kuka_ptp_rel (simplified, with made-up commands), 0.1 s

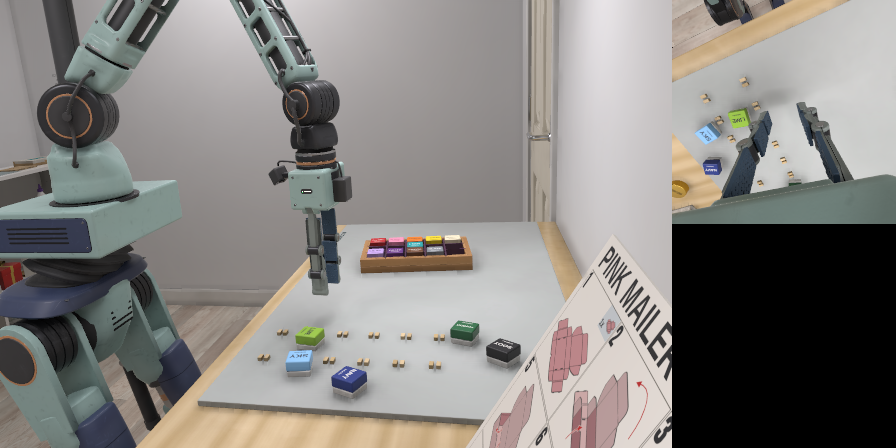R joints -19 34 -23 120 26 30 -17, 442 0 90, 0 0 -100, 10 100 0, 44. Torso joints 422. Base. Camera 703 -858 401, -26 94 -24, 97 25 -8

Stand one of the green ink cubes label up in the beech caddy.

PTP_REL {A1 3.11, A2 0.33, A3 0.17, A4 0.23, A5 0.27, A6 -0.70, A7 -2.12}
